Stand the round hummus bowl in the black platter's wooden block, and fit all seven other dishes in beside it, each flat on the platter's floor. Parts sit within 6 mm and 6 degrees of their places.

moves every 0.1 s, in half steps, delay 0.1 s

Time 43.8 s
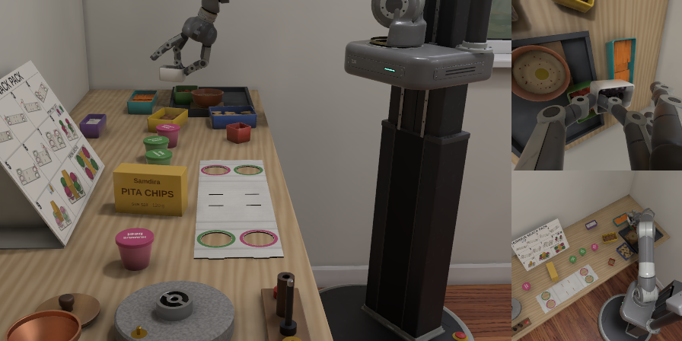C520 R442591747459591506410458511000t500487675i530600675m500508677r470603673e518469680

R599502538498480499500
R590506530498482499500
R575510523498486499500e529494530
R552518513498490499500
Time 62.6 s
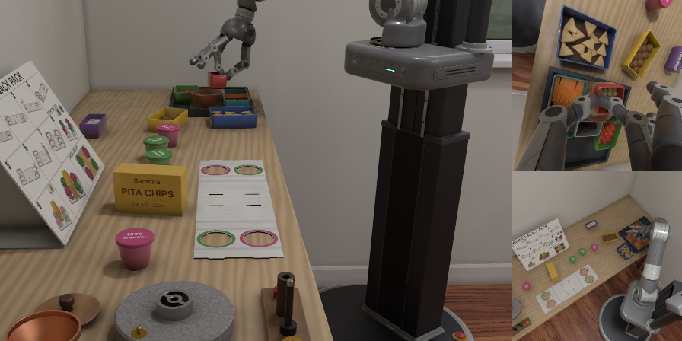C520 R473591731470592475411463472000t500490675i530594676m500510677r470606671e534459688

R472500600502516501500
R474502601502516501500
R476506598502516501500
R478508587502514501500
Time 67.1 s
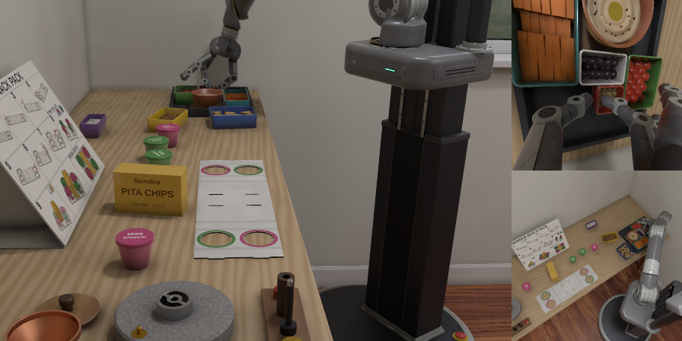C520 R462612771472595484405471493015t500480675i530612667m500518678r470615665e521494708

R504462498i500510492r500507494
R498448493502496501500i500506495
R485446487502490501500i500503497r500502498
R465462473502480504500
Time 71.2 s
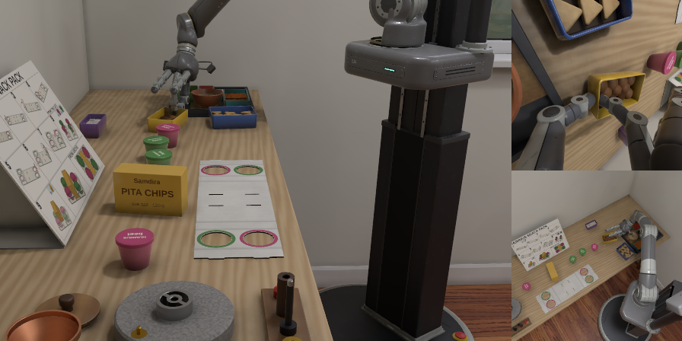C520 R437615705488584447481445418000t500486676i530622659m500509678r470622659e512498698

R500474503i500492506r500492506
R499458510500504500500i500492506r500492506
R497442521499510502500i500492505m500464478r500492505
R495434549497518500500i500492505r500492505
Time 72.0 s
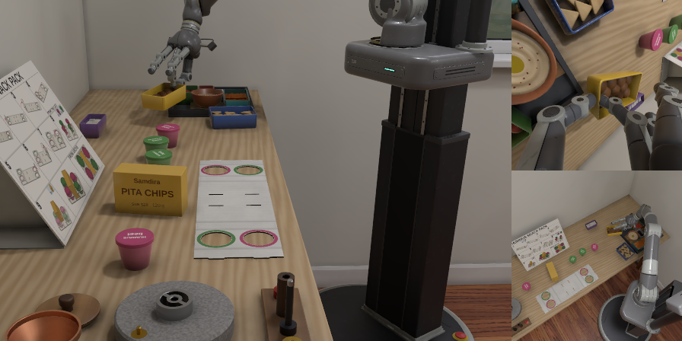C520 R435597720478584450465446424000t500487675i530603673m500509678r470603673e517490700

R508488589499536502500
R515494590499536502500
R518494587497536503500
R523496586499536504500
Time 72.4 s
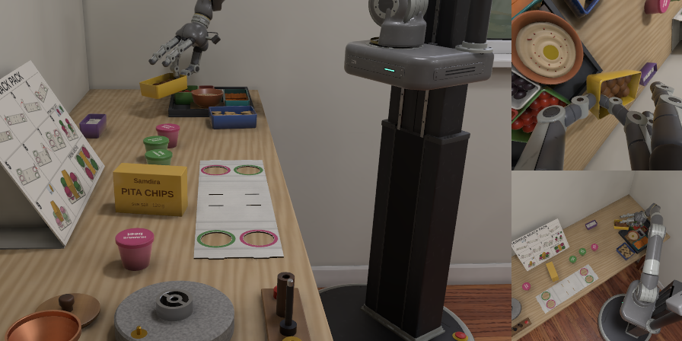C520 R436595740465583458446445437000t500487675i530600675m500510678r470599675e521491706

R528498584500536503500
R533498584500536503500
R537496582500536503500
R543496579500536503500
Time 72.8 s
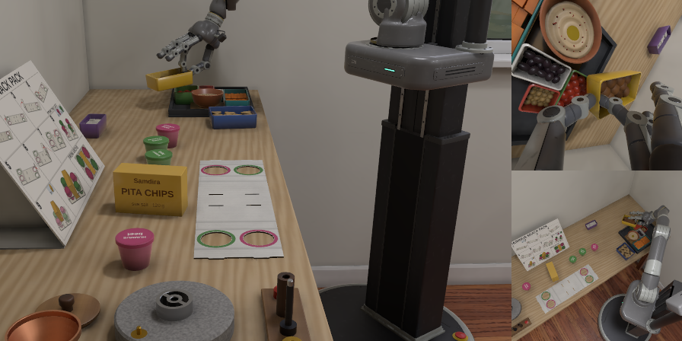C520 R442595759454583469431444454000t500487675i530600675m500510678r470599675e526491711

R547498575500536503500
R551498573500536503500
R553498570499536502500
R550498562500532503500
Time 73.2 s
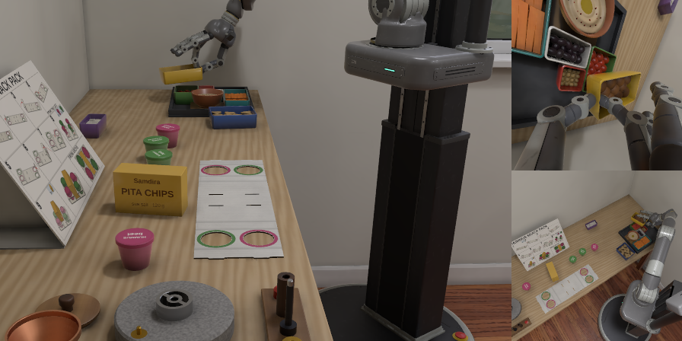C520 R451595776446583482421444475000t500487675i530600675m500510678r470599675e532488715

R543500548500526503500e513490506
R531504532500518503500
R518508518502512501500
R509506511
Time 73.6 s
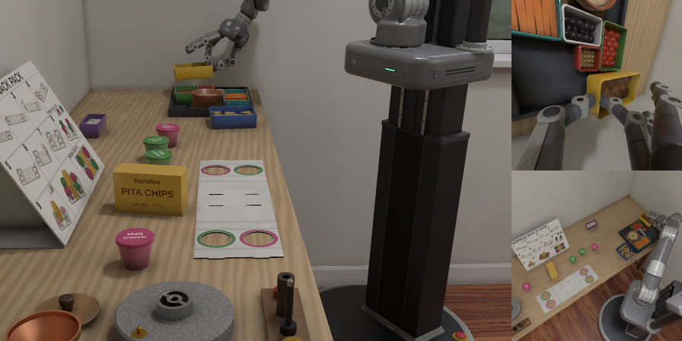C520 R460595787443582493418443491000t500487675i530600675m500510678r470599675e535486716

hold
R501498498500500503500
hold
hold
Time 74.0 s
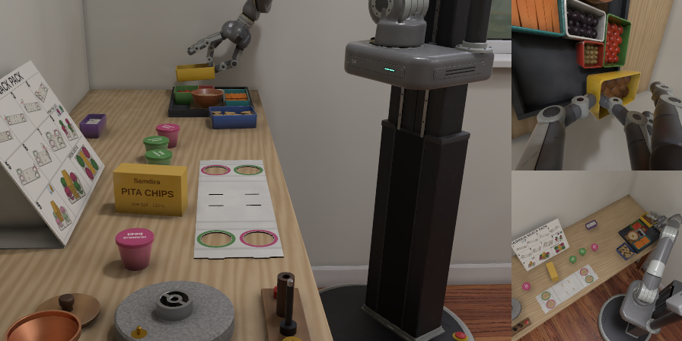C520 R462597789443582495418443493000t500487675i530600675m500510678r470599675e536487717

hold
hold
hold
R498494499500500503500
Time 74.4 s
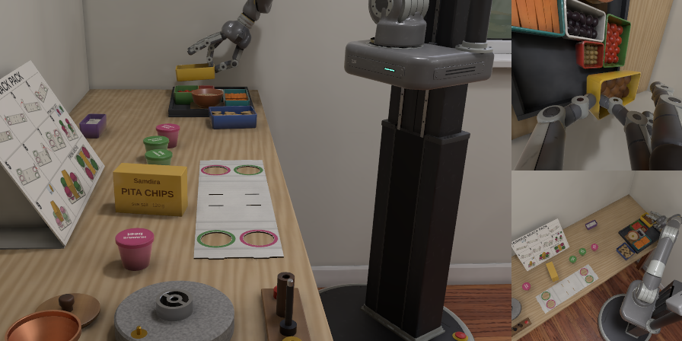C520 R462597789443582495418443493000t500487675i530600675m500510678r470599675e536487717

hold
R501496498t500522489m500463476r500500499
hold
Rr500499500
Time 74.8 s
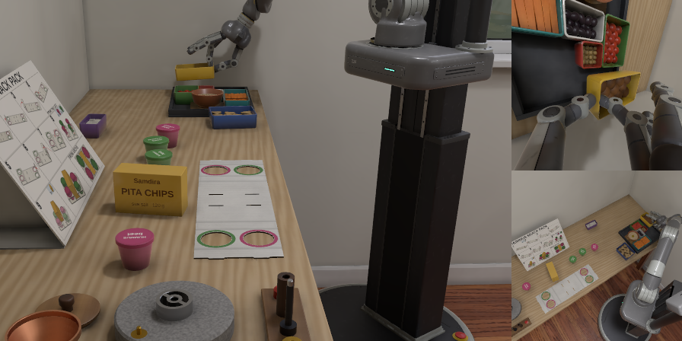C520 R461596789443582495418443493000t500487675i530600675m500510678r470599675e536486716

R503506500500500506500r500496502
R506520500500500513500
R507528501498498514500
R504526501
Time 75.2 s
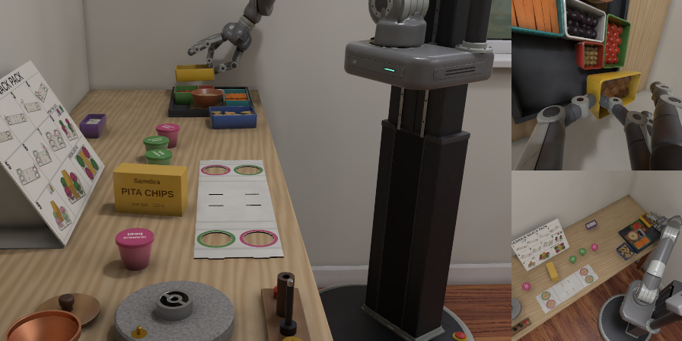C520 R462599788440580495421440493000t500487675i530600675m500510678r470596676e537487718

R503526497
R499528492
R502528494
R503526497
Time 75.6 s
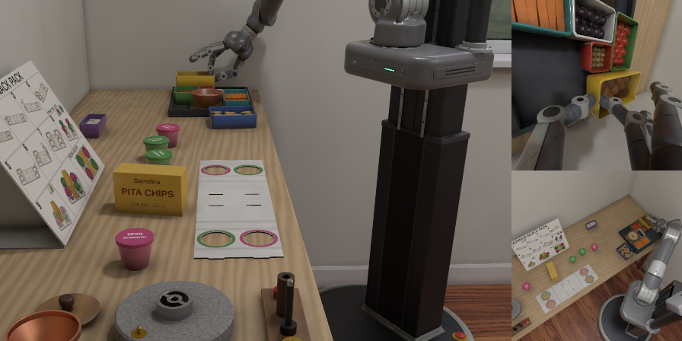C520 R462605788438578494422437493000t500487675i530600675m500510678r470595676e539491721

R500524500
R496522502
R496518502
R499510502
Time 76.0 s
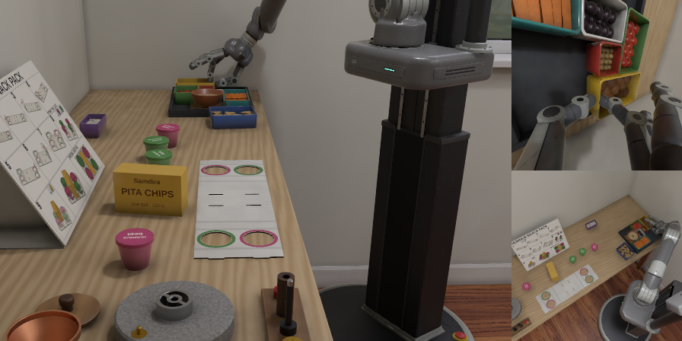C520 R462611788438578494422437493000t500487675i530600675m500510678r470595676e538495723

R500502500
hold
hold
R501500498500500500500t500511495m500480490
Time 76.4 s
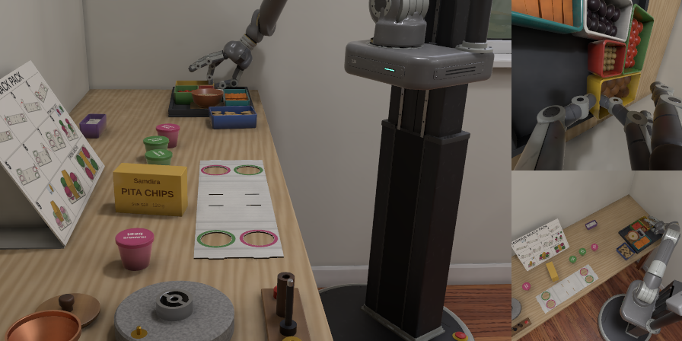C520 R461613788437578494423437493000t500487675i530600675m500510678r470595677e538497723

R501498498t500499500m500499500
Rt500498500m500501500
Rt500497500m500502500
Rt500497500m500503499
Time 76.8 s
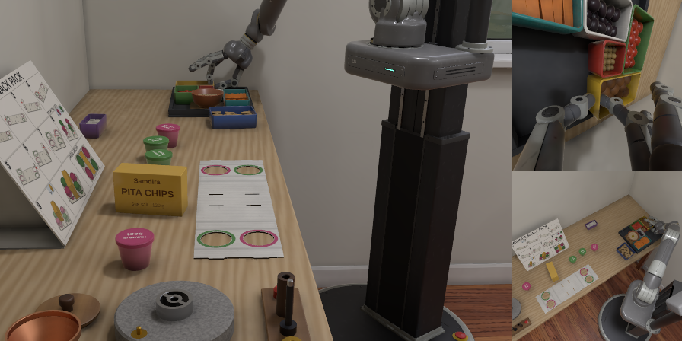C520 R461613788438578494422437493004t500485675i530600675m500512679r470595677e538497723

Rt500494500i500507496m500506499r500508496
Rt500493500i500514491m500507499r500517491
Rt500496501i500518487m500504500r500517490
R502496501t500499501i500516488r500515490
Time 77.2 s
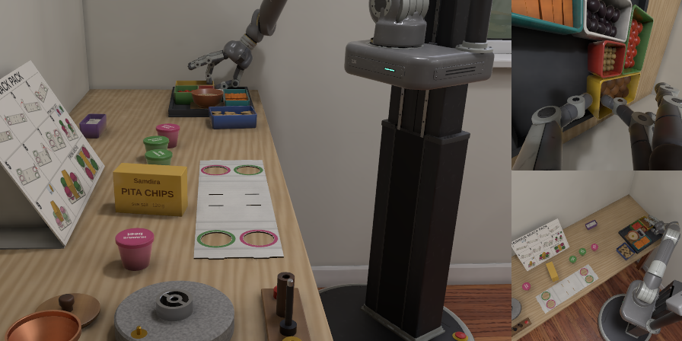C520 R461613788437578494423437493016t500479675i530609669m500518678r470607671e538497723

R503482500i500512491r500511491
R506462500i500507494r500511491
R504444498i500503497r500508493
R495434493500502500500
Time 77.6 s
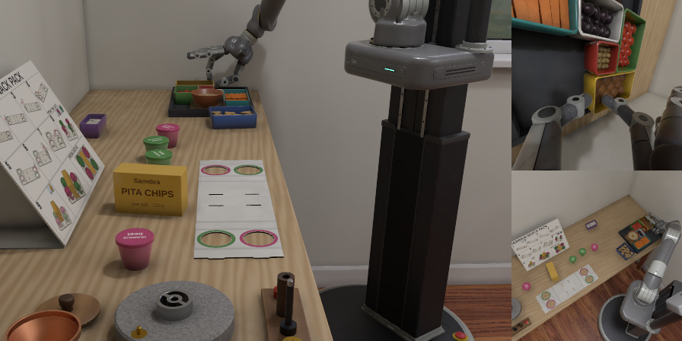C520 R462607788437578494423437493017t500479676i530623659m500519678r470621660e539493722

R471432475500510497500
R448440453497518495500i500503497r500501499
R431462433495524496500i500503497
R426484426495528496500i500503497
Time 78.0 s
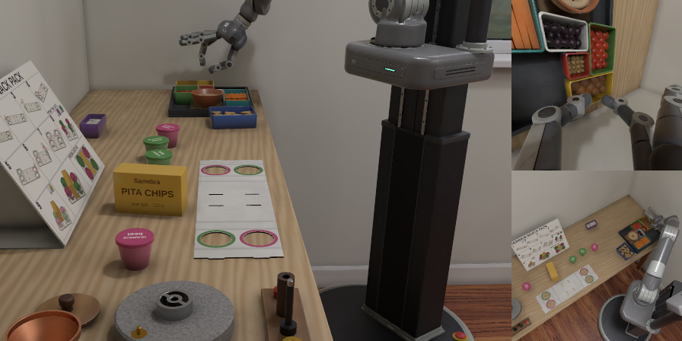C520 R454593781438579499421438501016t500479676i530618663m500519678r470624657e536482714

R426496423494528495500i500503497
R428500422494528495500
R430500419495530496500i500505496e446482419
R433498416495530496500e445486413
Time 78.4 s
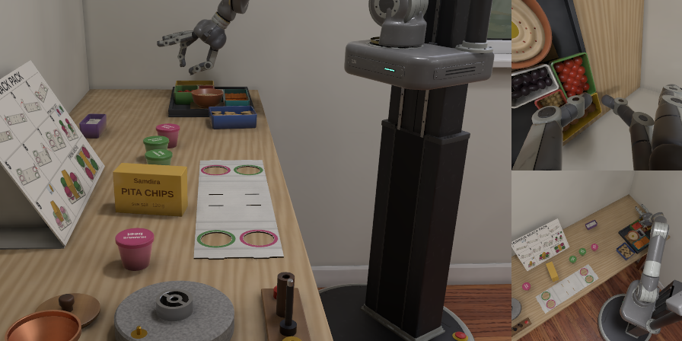C520 R438593764442581509422441522016t500479676i530616665m500519678r470624657e526475699

R434498414495530496500i500505496
R436500415495530496500i500505496
R437500414497528497500i500505496
R437498411496528499500
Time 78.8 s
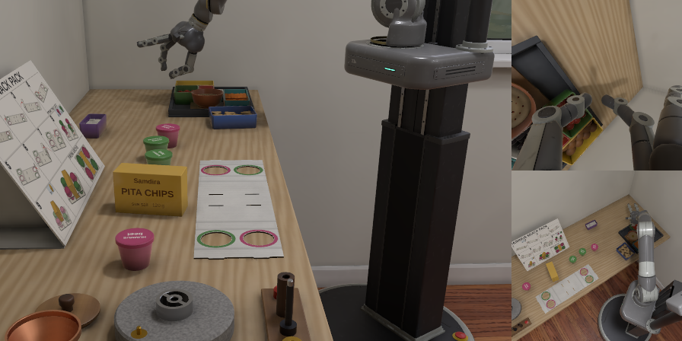C520 R424593746447583518428445542016t500479676i530621660m500519678r470624657e515473680

R439498411494530498500
R442500411494530498500
R445500408496528499500
R446500406496528499500
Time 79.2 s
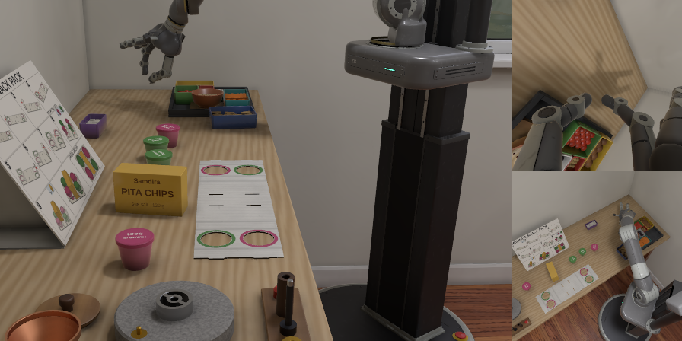C520 R411593727453585525439448560016t500479676i530625657m500519678r470624657e505478656

R449500406494530500500
R449500406494530500500e482568386
R452500406494530500500
R453500401496530502500
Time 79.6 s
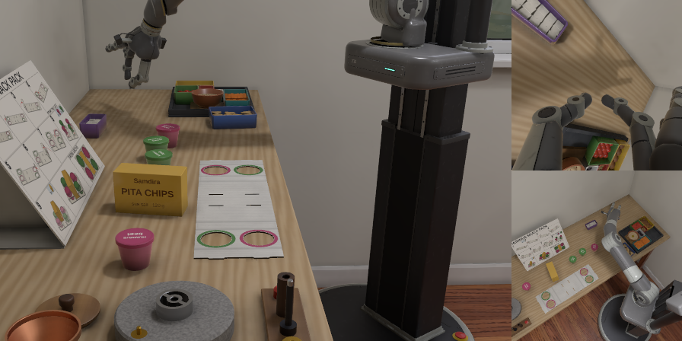C520 R400593706459586530454452574016t500479676i530625657m500519678r470624657e499490631

R456500401495528503500
R459502401495528503500
R463504405495530503500
R464506403495530503500
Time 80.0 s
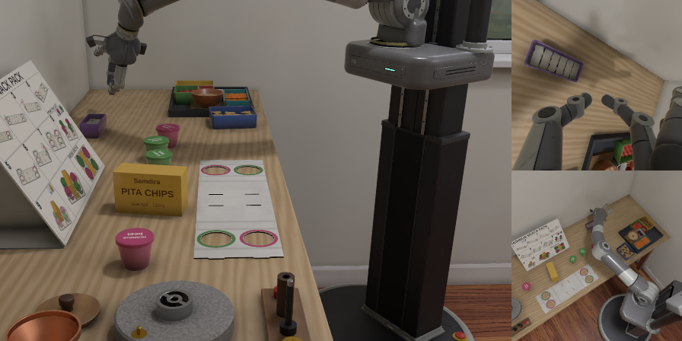C520 R391593684465587535473454585016t500479676i530625657m500519678r470624657e499505615

R464510403495528503500
R467516406495528503500
R475526418496524505500
R480532435497518503500
